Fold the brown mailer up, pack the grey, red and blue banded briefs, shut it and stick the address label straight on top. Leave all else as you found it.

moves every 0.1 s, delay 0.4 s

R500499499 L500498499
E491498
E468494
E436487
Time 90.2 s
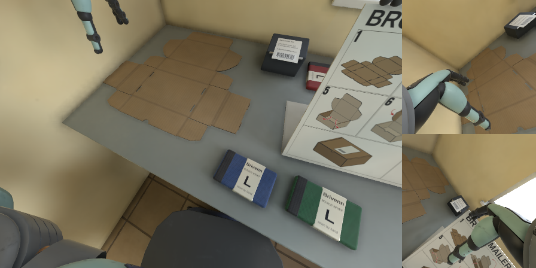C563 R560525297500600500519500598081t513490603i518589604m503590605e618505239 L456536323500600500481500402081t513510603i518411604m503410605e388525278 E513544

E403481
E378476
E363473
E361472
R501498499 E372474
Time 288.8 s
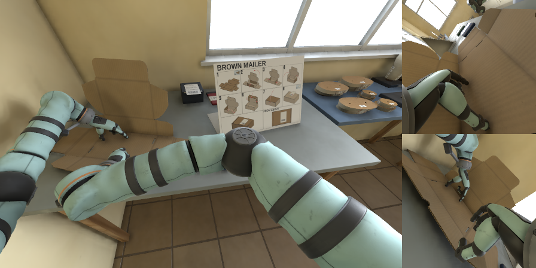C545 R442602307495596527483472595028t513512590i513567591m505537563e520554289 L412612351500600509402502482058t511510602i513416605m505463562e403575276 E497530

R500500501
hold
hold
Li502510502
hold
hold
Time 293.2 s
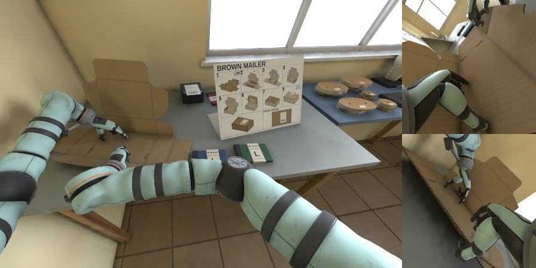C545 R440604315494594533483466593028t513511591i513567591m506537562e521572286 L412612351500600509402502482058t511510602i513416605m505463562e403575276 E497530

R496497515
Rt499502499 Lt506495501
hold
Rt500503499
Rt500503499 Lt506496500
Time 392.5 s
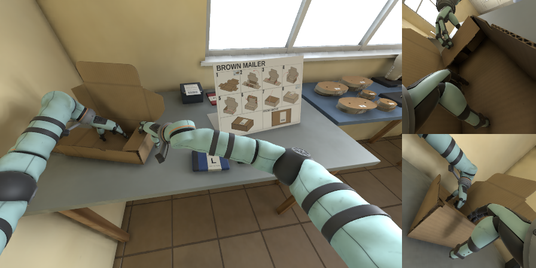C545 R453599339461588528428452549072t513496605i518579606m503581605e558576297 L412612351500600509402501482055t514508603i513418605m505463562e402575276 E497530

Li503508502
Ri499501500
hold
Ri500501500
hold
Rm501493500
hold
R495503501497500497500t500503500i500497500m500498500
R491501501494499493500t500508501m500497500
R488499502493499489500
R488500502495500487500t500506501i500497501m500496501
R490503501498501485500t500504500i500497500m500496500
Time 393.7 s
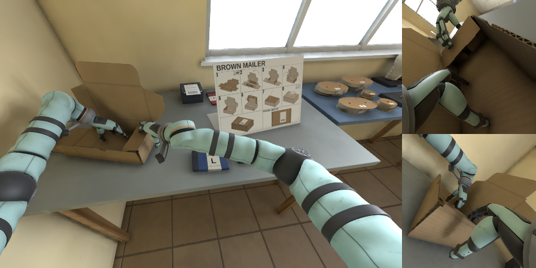C545 R453599339461588528427452550073t513496605i518582606m504582605e558576297 L412612351500600509402502482055t514508603i513418606m505463562e402575276 E497530

R493506501500501483500i500497500
R494508501501502482500
R495507500502503482500t500502500i500498500m500497500
R495506500503504483500t500503500i500497500m500496501
R496506500503504485500 L497517498
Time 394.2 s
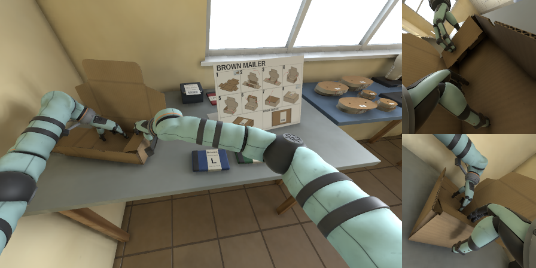C545 R450599339479595521420471552062t513504606i518578606m504580605e548565299 L412612351500600509402502481055t514508603i513418606m505463562e402575276 E497530

R497506500502503488500i500497500m500496500
R498506501502502491500t500502500
R499505501502502494500t500503500i500498500m500496500
R499505501501502495500t500503499i500498500
R499505501501502495500i500498500m500496500
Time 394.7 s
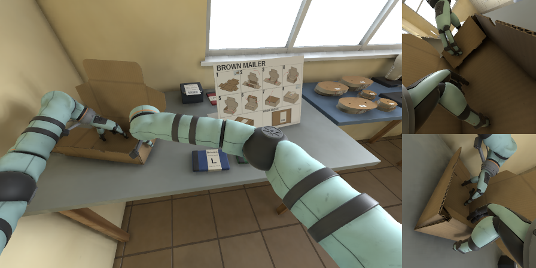C545 R449603339510596526418494556055t513508605i518575606m503577605e535558296 L412612351500600509402502481055t515508603i513418606m505463562e403575276 E497530

R499505500502502495500
R500506501502501497500
R501506501503500500500
R501507500505498502500
R502508500506497504500e513503506
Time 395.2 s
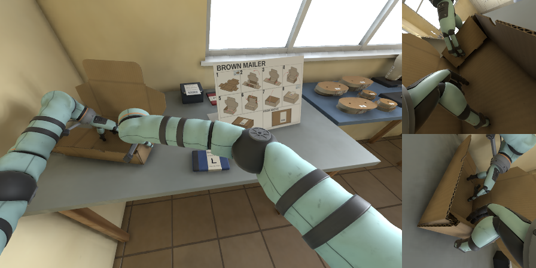C545 R449605339523593529419501559049t513512605i518572606m503575605e529557294 L412612351500600509402502482055t515507603i514418606m505463562e403575276 E497530

R501508500506498504500 Li502508501
R501508501506498504500
R501507500507497504500
R501507500507498503500 Li501508502
R501507500506498503500
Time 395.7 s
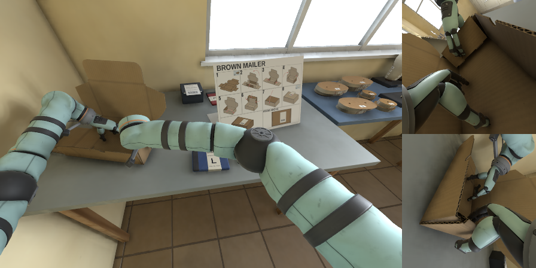C545 R450605339520591536418495557050t512511604i518572606m504576605e532558295 L412612351500600509402502482055t515508603i513418606m505463562e403575276 E497530

R501507500506498504500
R501505500505498503500
R500502501503498502500i500496500
R499499501i500496500
R500497500500500501500
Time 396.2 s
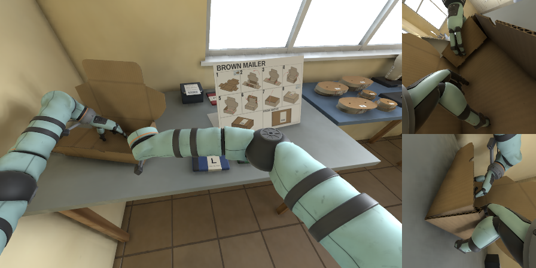C545 R451607339511587548416482552051t513511604i518574606m503576605e538560297 L412612351500600509402502482055t515508603i513418606m505463562e403575276 E497530

R500496500501499501500i500497500 Li501507501
R500496501
R499497501t500504500i500494500m500493500
R499499501500500501500
Rt500504500m500493500 Li501507501
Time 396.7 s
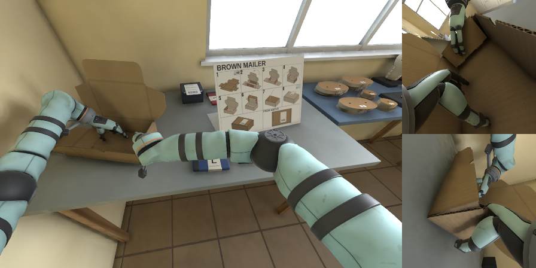C545 R451607339505585552416475548050t513511604i518573605m504576605e541562298 L412612351500600509402502482055t515507603i513418606m505463562e403575276 E497530

Rt500503500i500495500
hold
Rm500494499
Li501508501
Rt500501499i500496499 Li501508502
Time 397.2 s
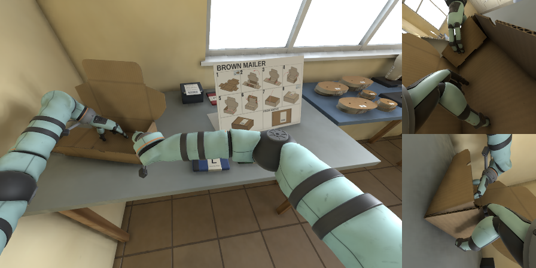C545 R451605339504584554416474547043t513515604i518570606m504572606e542562298 L412612351500600509402501482055t515507603i513418605m505463562e403575276 E497530

Rt500503499i500495499m500494499 Li501509502
R500501501t500506499i499492499m500491499
R500502501t500506499i499492499
R500502501499501499500t500506499i499491499m500491499
R500503501t500505499i500491499m500491499
Rt500504499i500491499
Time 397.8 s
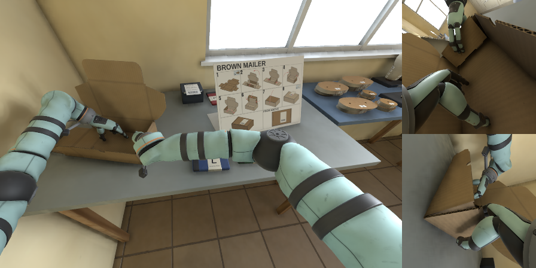C545 R451605339504584554416474547038t513518604i518568605m504571605e542562298 L412612351500600509402501482055t515507603i513418606m505463562e403575276 E497530

R501503501t500504499i500491499 Li500508501
R501504501t501504499i500491499m500491498
Rt501505499i500490498
R501505501t501505499i500489498m500490498
R501505501499501499500t501506498
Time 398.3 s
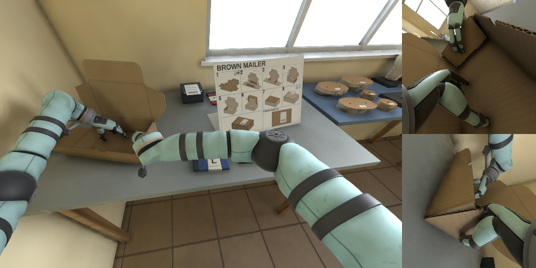C545 R451606339505584553416474548029t513525602i518565605m504569606e541562298 L412612351500600509402501482055t515507603i513418606m505463562e403575276 E497530

R501505501t501507498i499489498m500490498 Li501509502
R501506502t501507498i499488498m500489498
Rt501508498i499487498
Rt502509498i500486498m500488498
R501503502t502510497 Li501508501
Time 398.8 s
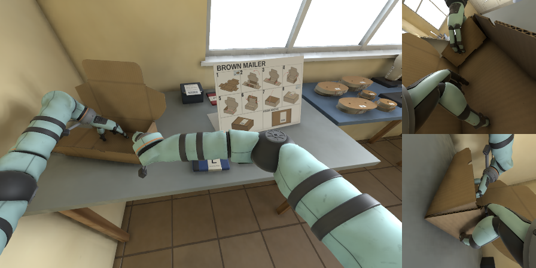C545 R451606339505584554416474548027t513527602i518564605m503568605e541562298 L412612351500600509402501482055t514507603i513417605m505463562e403575276 E497530

R501501502499500500500t502511496i500485497
R501500502500500501500t503512495m501487497
R501498501500500501500t502513495i499484496
R501497501500500501500t502514495 L497516498
R501497501t502515495i499483496m500487497
Rt503521492i499479494m500483496
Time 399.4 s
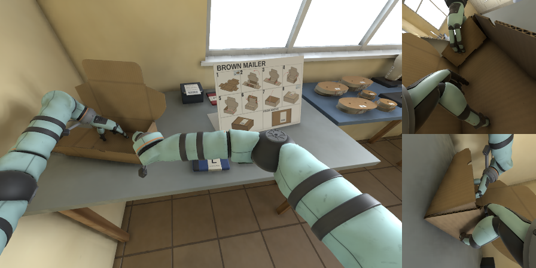C545 R451606339504584554416474548025t513527602i518563605m503568605e541562298 L412612351500600509402501482055t515507603i513418605m505463562e403574276 E497530

Rt503522491i499478494m499482496
Rt503523490
Rt503524489i499478493
Rt504525488m500482494
Rt504526487i499478492
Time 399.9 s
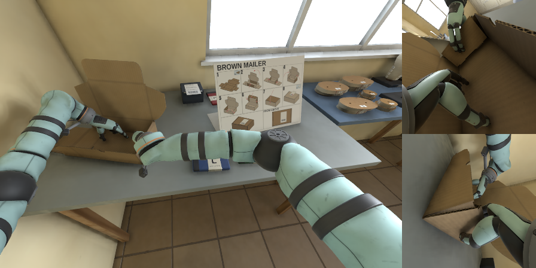C545 R451605339503584554416473547023t513528603i518561605m504566606e542562298 L412612351500600509402501482055t515507603i514417605m505463562e403574276 E497530

hold
Rt505527486i499476492m500481494
hold
Rt505529485i499475491m500481493 Li500509502
hold
Rt506530483i499474490m500480493
Li499509501
hold
Li499508501
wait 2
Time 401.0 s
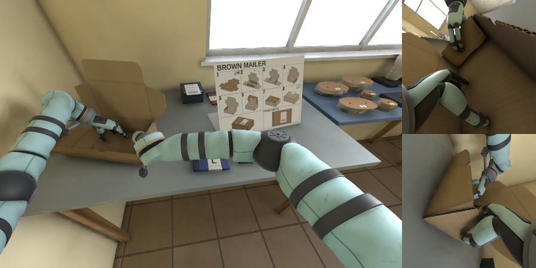C545 R451605339503584554416473547022t512528603i516560605m504565606e542562298 L412612351500600509402501482054t515507603i513417606m505463562e403574276 E497530

Li500508501
hold
hold
Li500509502
hold
hold
hold
Li501508501
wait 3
Lt503499500
R502499502t505524488i502478492m499483494
R502502502t504518492i503482495m499485495
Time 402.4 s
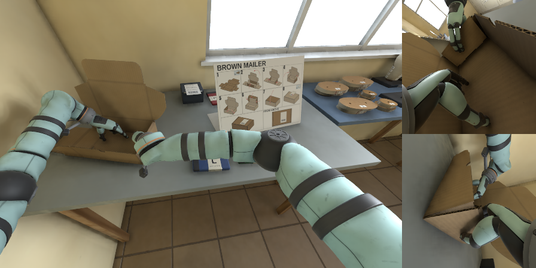C545 R451605339503584554416473547021t512528603i515560605m504564606e542562298 L412612351500600509402501482054t515507603i513418605m505463562e403574276 E497530

R502505502t504514495i502485496m499487496 Lt502499500
R502508502500501500500t504512496i501488497m500488496 Lt503499500
R502510502t504510497i500489498m500488497
R502510502t504508498i500490498m500488497
R501511502t502507498m501488498
R501511502t502506499m501488498 L497517499t503498501
hold
Rt503505499
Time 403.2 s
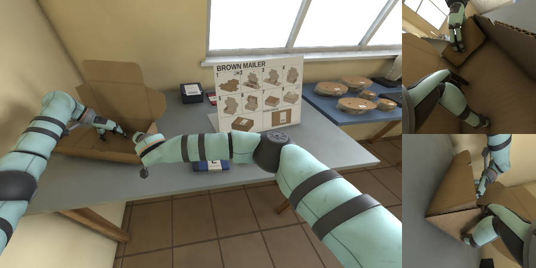C545 R451606339502583555416472546023t512528602i518561605m503566606e542563298 L412612351500600509402501482054t514507603i512418605m505463562e403575277 E497530

R501509503i499489498m501488498 Lt503498500
Li502508502
Ri500490498 Lt504498500
Rt503504499
hold
Rt502503499i500493499m500492499 Li502508501
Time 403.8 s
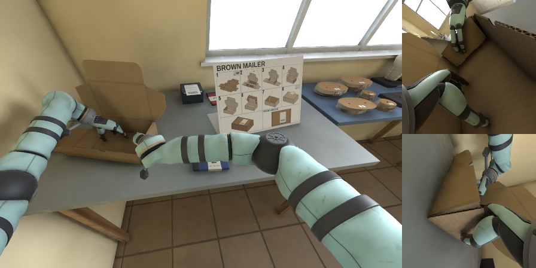C545 R451607339502583555416471546024t510528603i518562605m503567606e542564298 L412612352500600509402501482054t514507603i512418605m505463562e403575277 E497530

R502508502t501501500i500498500m500498500
Rt500499500i500501500m500501500 Li502507501
hold
Rt500498500i499499500m500499500 Li502508502
Rt500497500i499499500m500499500
Rt500496501i499500500m500501500
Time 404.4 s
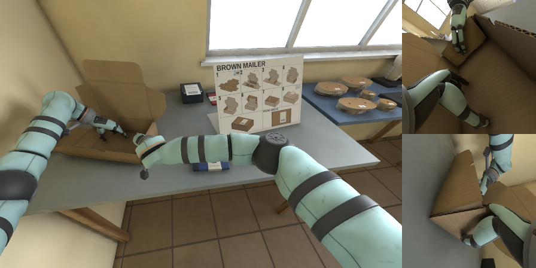C545 R451608339502583555416472546027t510528603i518565606m504569606e542564298 L412612352500600509402501482054t514507603i513418605m505463562e403574277 E497530

hold
Rt500498500m500499500
hold
hold
R502503502i500497500m500497500 Li502507501
R504503502
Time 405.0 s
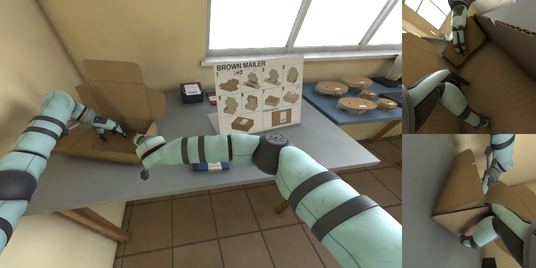C545 R451608339503584554416472547036t510523603i517569605m504573606e542564298 L412612351500600509402502482054t515507603i513418606m505463562e403574277 E497530

R505503502m499497499
R506503502i500495499m499496499
R506503502m499495499
R506503502i499493499m499493499
R504503503 Li501509502
R501503503i498491499m499491499
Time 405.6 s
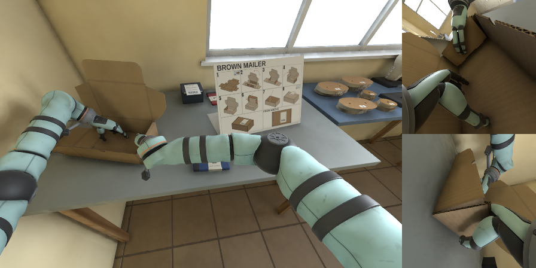C545 R452608339503584554416473547038t510523603i518571606m504575606e543564298 L412612351500600509402501482054t515507603i513417605m505463562e403574276 E497530

R499503503i498490500m499491500 L498516497
R498503503m499491500
R498503503i499491500m499491500 Lt503499500
R497503503
R497503503
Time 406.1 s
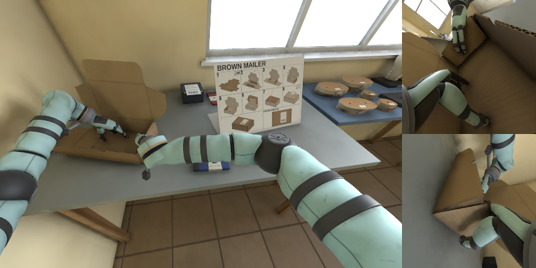C545 R453608339503584554416473547037t510523603i518570605m504575606e544564298 L412612351499600509402501482054t515506603i513417606m505463562e403574276 E497530

R496502502 Li502508501
R496502502m500496499
R497503502i500498499m500498499 Li502507501
R499502501i500499500m501499500
R502502501i501500500m501500500
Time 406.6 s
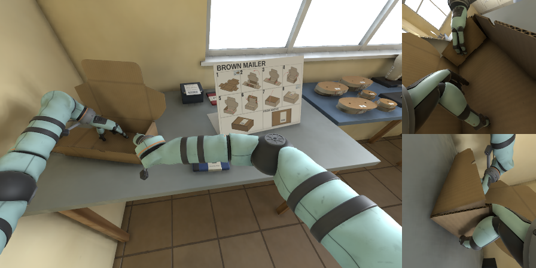C545 R450608339503584554416472547031t510523603i517564605m503568606e541565297 L412612351500600509402502482055t515507602i513418606m505463562e403575276 E497530

R503502501i501500500m501501500 Li502508502
R503502501i501500500m500501500
Ri500501500
R501502501m500500501 Lt503498501
hold
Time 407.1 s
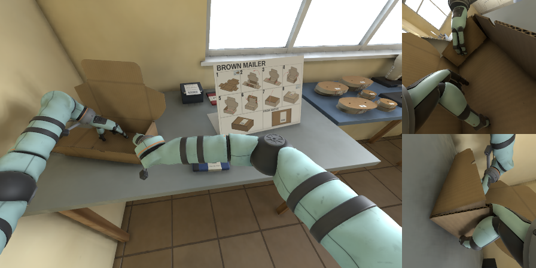C545 R451608339503584554416472547032t510522603i517565605m504569606e541565297 L412612351500600509402502482055t515508602i513418605m505463562e403575276 E497530

Li502508501
Lt502498500i502507501
Rm500499499
Lt503498500
R500505501
R500507501
R500509501m499498500
R500511502 Li502508502
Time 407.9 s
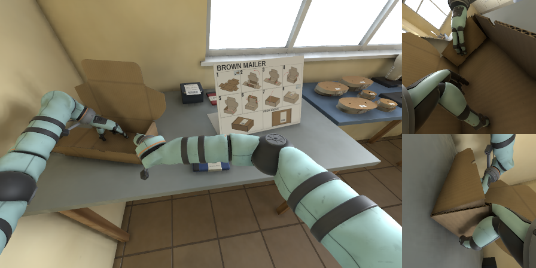C545 R451608339503584554416473547035t510522603i518567605m504572606e542565297 L412612351500600509402502482054t514507602i513418605m505463562e403575276 E497530

R501511502
R501511502 L497517499
hold
R501511503 Li503508501
Rm501498500
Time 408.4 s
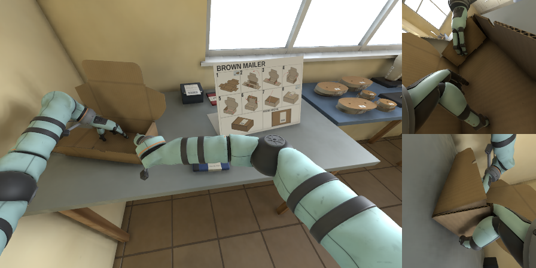C545 R451609339503585553416473548035t510522603i518568605m503572606e542565298 L412612351500600509402502482054t514507602i512418606m505463562e403575277 E497530

Li503507501
Ri499498500
Rt503500502i500500501m500499500 Li503508502
hold
Rt502501501i501500500m500500499
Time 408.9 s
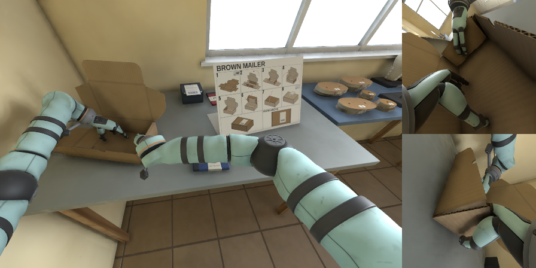C545 R451609339503585552416474548035t510522603i517568605m504572606e541565298 L412612352500600509402502481054t514507602i513418605m505463562e403575277 E497530

Rt501503500i500500499
Rt501504500
hold
Rt500503500m499500500
Rt500503500
R501511503t500503500
R501512503t500504498i500496500m500498500
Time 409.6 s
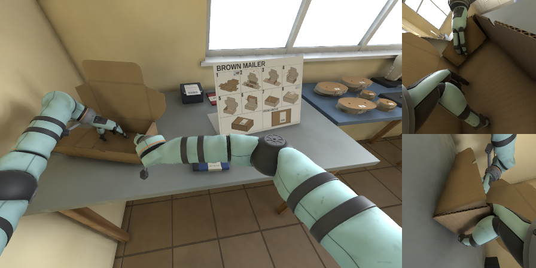C545 R451609339503585552416474548034t512524604i518569605m504573605e541565298 L412612352500600509402502481054t514507602i513418606m505463562e403575277 E497530

Rt502519492i500485498m500492499
Rt505532483i499475495m501486498
Rt506535479i499474493m501486497
R500512503t506535479i499478493m500488498
R500512503t507536479i500479493m500490498
hold
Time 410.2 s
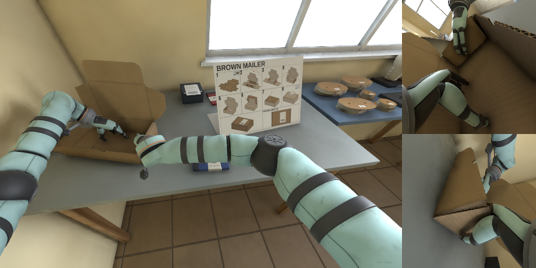C545 R451609339504586552416474549028t512529604i518566605m503572605e541565298 L412612352500600509402502481054t514507602i513418606m505463562e403575277 E497530

Rt507535478
R500513504i499484493
hold
hold
R500512504
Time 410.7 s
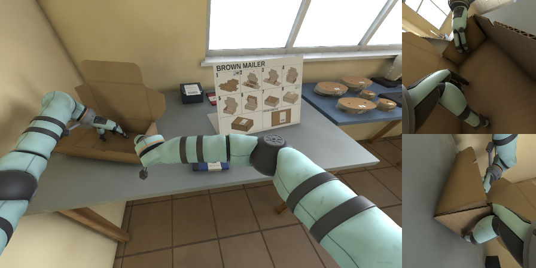C545 R451609339505586551417476550013t511532603i518554604m504561604e541565298 L412612352500600509402502481054t514507602i513418606m505463562e403575277 E497530

Ri499485494 Li503507501
hold
R500513504
hold
Li503508502
Lt503498501
hold
hold
L497518499t503498500
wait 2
Lt504498500
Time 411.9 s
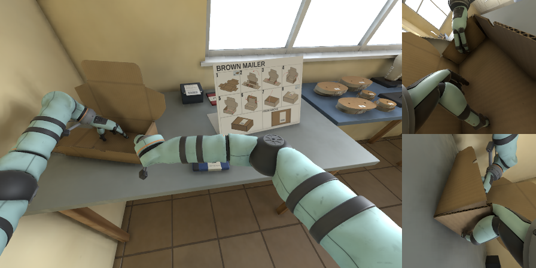C545 R451610339505586550417476550012t510533603i518553603m504561604e540565298 L412612352500600509402502481054t514507603i513418606m505463562e403575277 E497530

R500512504 Lt504498501
R500509504
R499506504
R499505504 Lt503498500
R499503503 L497518498i502507501
R499502503 Lt503498500i502506501
R499501503 Lt504498501
L497517498t503498500
R499501503 Lt503498500
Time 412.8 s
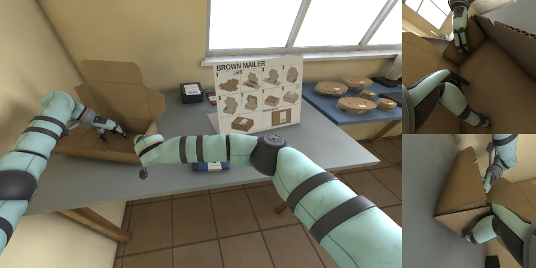C545 R451609339505586551417476549012t510533603i518553603m504561604e541565298 L412612352500600509402502481054t515507603i514418606m505463562e403574277 E497530

hold
hold
Rt508534478 Lt503498501i501508501
hold
R499501502 Lt502498501
R499499502 Li501508502
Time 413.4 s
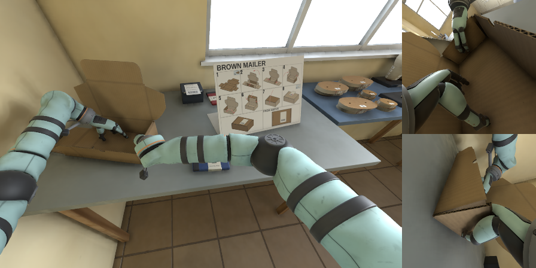C545 R452609339505585552416475549011t510533603i519553603m504560604e541565297 L412612351500600509402502482054t515507602i514418605m505463562e403574276 E497530

R499498503503499502500
R498496503504498503500
R498495502
R498493502
R498492502503499502500t508538476i498482492m500490497 Li501507501
R498492501504499502500 L498516497t502498500
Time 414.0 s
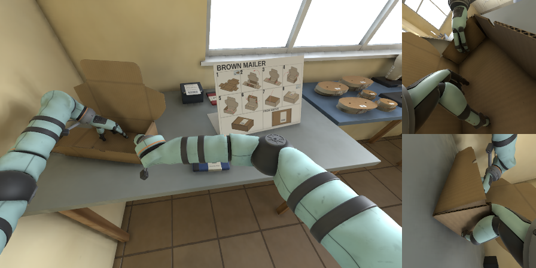C545 R452609339504585553416474548011t511533603i519553603m504560604e542565297 L412612351500600509402502482054t515507603i513418606m505463562e403574276 E497530

R498492501503499502500 L498517497i501506501
hold
Lt503499500
L498517497
hold
